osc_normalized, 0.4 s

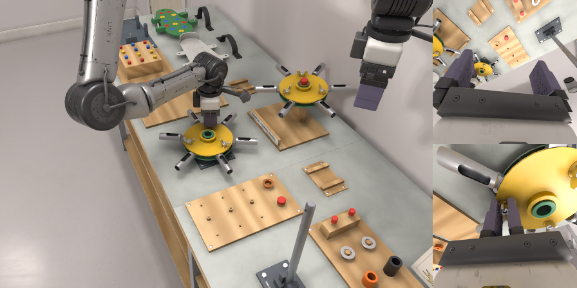R 170 -113 64, 1 -1 -100, 71 -71 1, 13. L 579 -120 374, 0 0 -100, 36 -93 0, 94. Base. Camera 755 -727 756, -49 54 -68, 74 68 0

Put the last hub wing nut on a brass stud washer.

[-0.002, 0.000, -0.001, 0.000, 0.007, -0.084, 0.32, 0.000, 0.000, 0.000, 0.000, 0.000, 0.000, -1.00, 0.000, 0.000, 0.000]
